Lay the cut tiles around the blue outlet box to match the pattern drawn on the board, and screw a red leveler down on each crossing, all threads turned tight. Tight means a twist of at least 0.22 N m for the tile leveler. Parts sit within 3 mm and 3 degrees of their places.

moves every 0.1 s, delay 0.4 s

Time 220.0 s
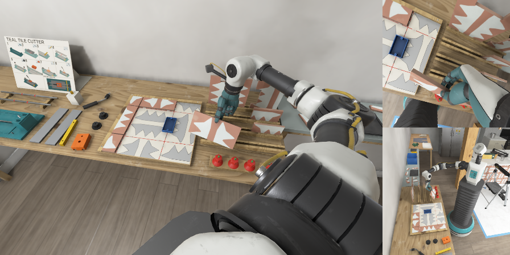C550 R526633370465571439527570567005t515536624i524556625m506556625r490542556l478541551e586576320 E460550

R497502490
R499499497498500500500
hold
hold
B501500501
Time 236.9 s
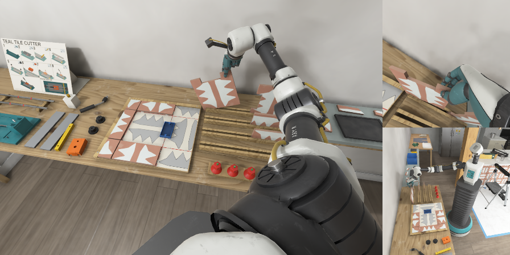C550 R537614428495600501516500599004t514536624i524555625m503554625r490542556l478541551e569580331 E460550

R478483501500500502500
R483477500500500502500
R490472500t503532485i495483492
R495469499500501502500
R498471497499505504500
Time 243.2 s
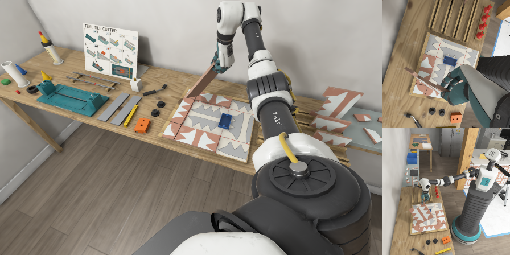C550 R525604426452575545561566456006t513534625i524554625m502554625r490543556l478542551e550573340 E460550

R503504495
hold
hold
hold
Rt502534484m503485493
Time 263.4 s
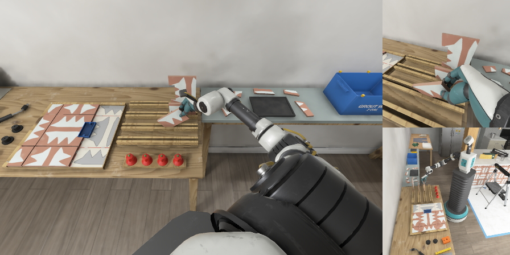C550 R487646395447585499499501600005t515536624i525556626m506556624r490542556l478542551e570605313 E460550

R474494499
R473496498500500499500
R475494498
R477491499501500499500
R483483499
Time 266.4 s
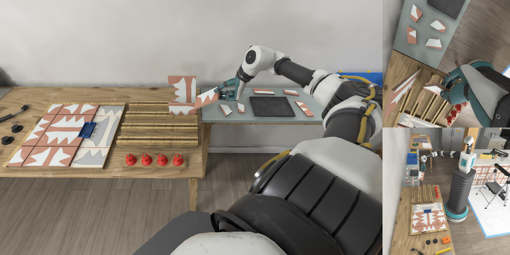C550 R529621402416550521550586495005t515536625i525555625m506556625r490543556l478542551e589566321 E460550

hold
R500497497
hold
hold
hold
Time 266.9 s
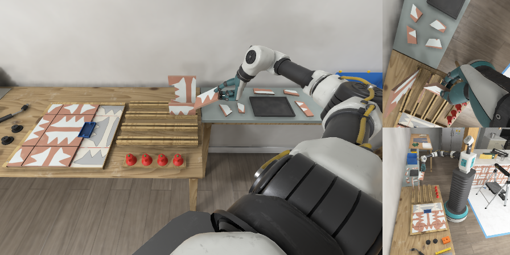C550 R529621402416550521550587495005t515536625i525555625m506556625r490543556l478542551e589566321 E460550

hold
B503502501
B509506502
Rt505518494i497490496m500495498 B515510504
B521514505
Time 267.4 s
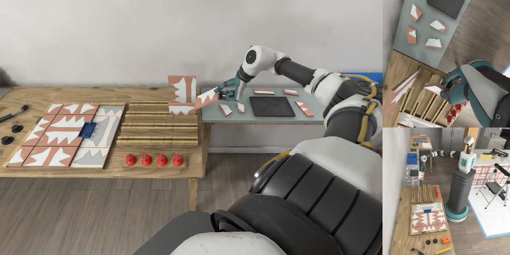C550 R529621402416550521550587495005t515535625i525555625m506556625r490543556l478542551e590565321 E460550

B527519507
R497499500 B533523508
B537525510
B541528510
B545531511
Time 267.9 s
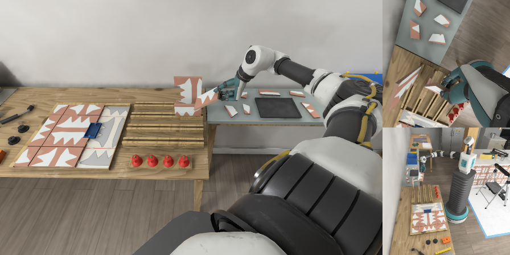C550 R528621401416550521550587496006t515535625i524555625m506556624r490543556l478542551e590565320 E460550

B548533512
B550534513
B552535513
B553536514
B551536514
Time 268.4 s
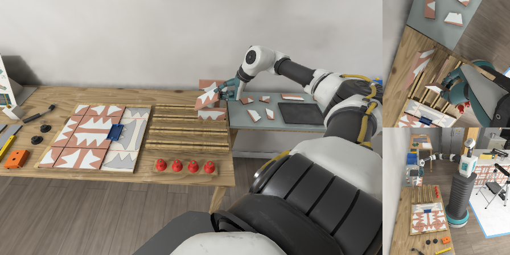C550 R528621401416550521550587495006t515535625i524555625m506556624r490543556l478542551e592565319 E460550

B551536513
B550534512
B547532512
B544530511
B540527510
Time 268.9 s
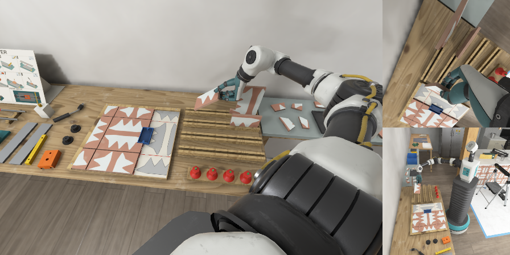C550 R529622401416550521550586495006t515535625i524555625m506556624r490543556l478542551e594565319 E460550

B536524509
B531521509
B526518507
B520514505
B514509503
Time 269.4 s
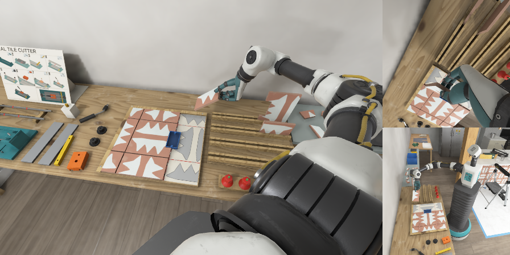C550 R529622401416550521550586495006t515535625i524555625m506556624r490543556l478542551e593565319 E460550

B507505502
hold
hold
hold
hold
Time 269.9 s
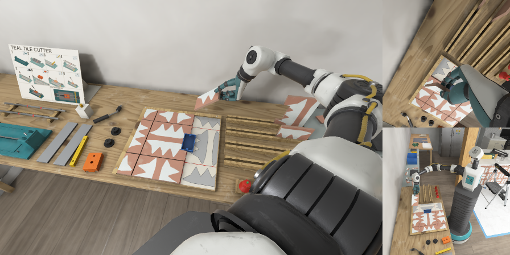C550 R530621402416550521550586495006t515535625i524555625m506556624r490543556l478542551e592565320 E460550

hold
Rt504519493i498491497m500496499
hold
hold
hold
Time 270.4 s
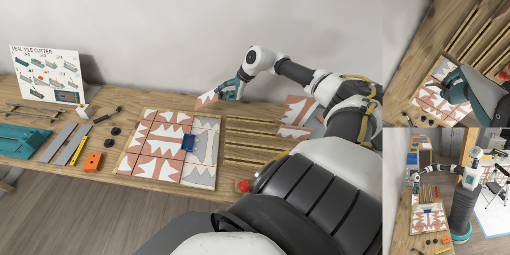C550 R528621402416550521550587495006t515535625i524555625m506556624r490543556l478542551e589565321 E460550

R506505502
R511514507500501500500
R512528509499501501500
R509538508497500501500
R501544503495499501500
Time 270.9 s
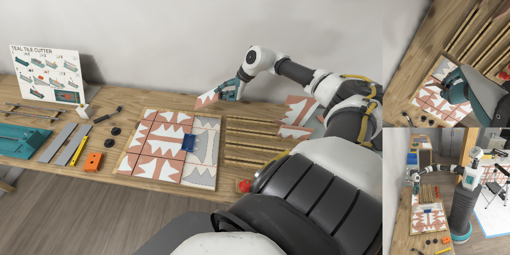C550 R529622402416550521550587495006t515536625i524556626m507557625r490543556l478542551e590565321 E460550

R492542498493498501500
R487534495494497501500
R487523494495497501500
R492511495
R497503497
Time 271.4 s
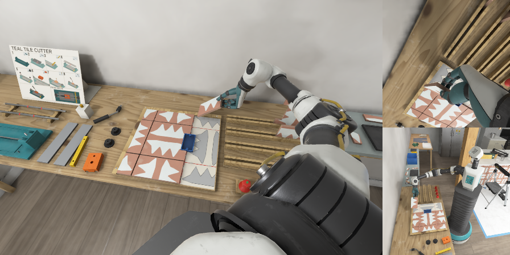C550 R533639405415550518549587491006t515536625i524556626m507557625r490543556l478542551e582582321 E460550

hold
hold
hold
hold
hold
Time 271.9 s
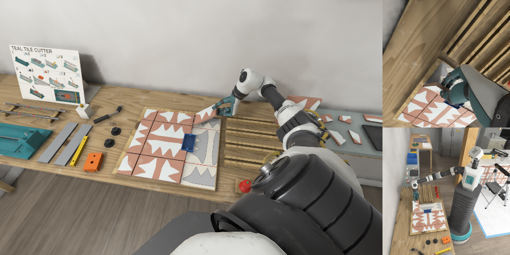C550 R529648403414550512549586487006t516536625i524556626m507557625r490543556l478542551e573591322 E460550

R500496499
hold
hold
hold
R497502499500498500500
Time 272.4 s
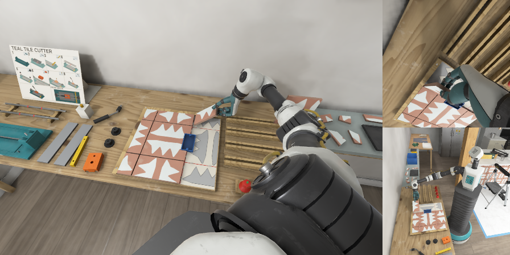C550 R529648404414550512549586487006t516536625i524556626m507557625r490543556l478542551e573591322 E460550

R495506500500495500500
R495507499
R498506499
R503507498
R507510497
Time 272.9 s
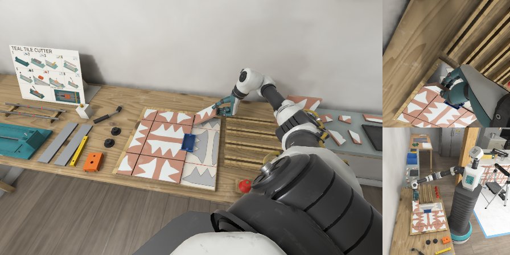C550 R529649404414550511549586488006t516536625i524556626m507557625r490543556l478542551e573591323 E460550

R509512497
R509513497
R508513497t505518494m499494497
R507513497
R504508498
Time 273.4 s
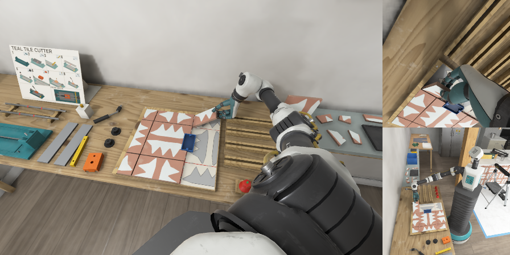C550 R530654404414550509549586489005t516536624i524556626m507557625r490543556l478542551e570593324 E460550

Rt504516494i497488495m499492496
hold
hold
R497498499
R496498500500501500500
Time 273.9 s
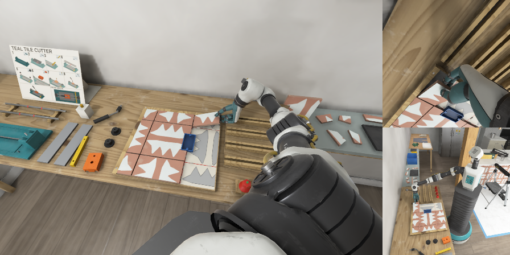C550 R533661403414550509549587490005t516538624i524557626m506559626r490543556l478542551e568595323 E460550

R496498500500502500500
hold
hold
R498498498500500499500t503511496i498491497m500493497
R498501498499500494500t501504499i499497499m500498499
R499503498499499489500t500499500i500501500m500501500
